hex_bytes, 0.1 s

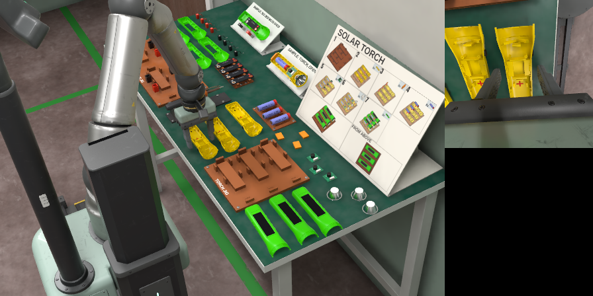R -168 1184 1391, 3 100 -6, -90 0 -44, 60. Camera 1206, -6 66 75, 100 9 0

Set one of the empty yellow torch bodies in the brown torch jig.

800800804800800800A92
